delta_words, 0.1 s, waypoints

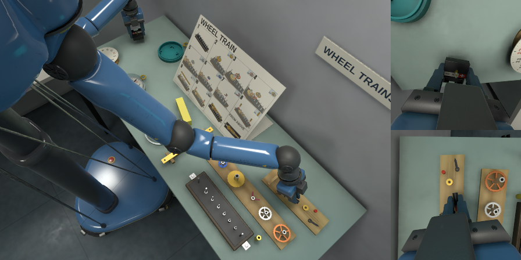R 329 893 213, 34 90 -28, -64 0 -77, 12. L -303 910 1040, 0 100 0, -95 0 -32, 53. Base. Camera 955, -1 88 47, 100 1 0

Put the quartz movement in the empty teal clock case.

R left 11 up 13 away 12 ccw 3 close 12 L right 6 up 16 near 3 ccw 8 close 10 B501500500
